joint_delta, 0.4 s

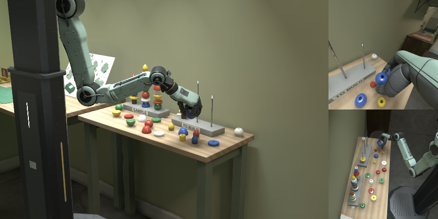R joints 65 5 108 18 -73 15, 405 -439 133, 41 14 -90, 34 -94 0, 24, tips 19 25 149, 20 82 150, 8 53 77, -13 50 69. Torso joints 677. Camera -1238 -1545 738, 76 59 -28, 61 -79 0

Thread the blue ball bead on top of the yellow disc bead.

R378481586417458625485t502519496i502483495m500500499r499502499
